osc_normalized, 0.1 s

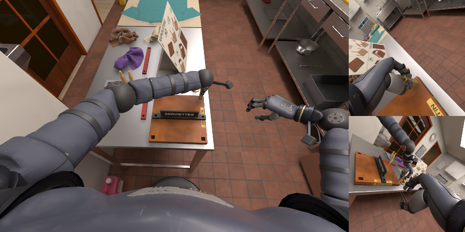R 449 -298 172, 25 33 -91, 55 73 42, 34, tips 15 22 125, 24 71 126, 6 72 125, -10 40 66, -21 39 60. L 618 -104 87, 1 1 -100, -99 16 -1, 10, tips 15 -33 124, 23 -56 125, 6 -59 125, -10 -43 56, -22 -42 51. Base. Head 5 60. Camera 117 5 675, 50 4 -87, 9 -100 0

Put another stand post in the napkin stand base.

[0.000, 0.000, 0.000, 0.000, 0.000, 0.000, 0.28, 0.000, 0.000, 0.000, 0.000, 0.000, 0.000, 0.000, 0.000, 0.000, 0.000, 0.000, 0.000, 0.000, 0.000, 0.000, 0.000, 0.005, -0.021, 0.000, 0.000, 0.000, 1.00, 0.000, 0.000, 0.000, 0.000, 0.000, 0.000, 0.000, 0.000, 0.000, 0.000, 0.000, 0.000, 0.000, 0.000, 0.000, 0.000, 0.000, 0.000, 0.000, 0.000]
